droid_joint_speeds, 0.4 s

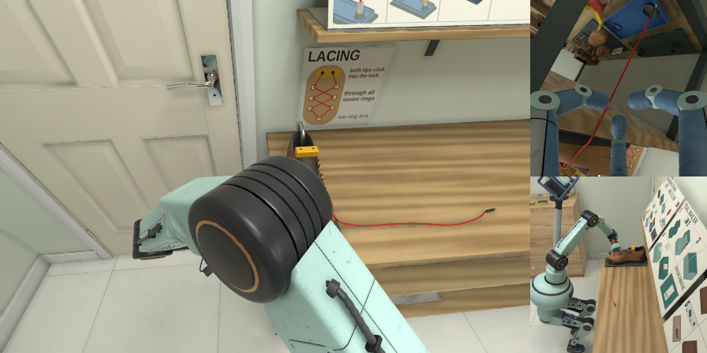R joints -48 39 93 -57 88 60, 422 204 751, 29 -81 -51, 94 34 0, 24, tips 0 -20 133, 17 10 133, -17 10 133. Torso joints 60. Base. Head -5 46. Camera 92 203 1305, 70 -6 -72, -8 -100 0

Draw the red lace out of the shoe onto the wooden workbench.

[0.15, 0.36, -0.03, -0.15, -0.24, 0.23, 0.83, 0.000, 0.000, 0.000, 0.000, 0.000, 0.000, 0.000, 0.000, 0.000, 0.000, 0.000, 0.000, 0.000, 0.00, 0.00]
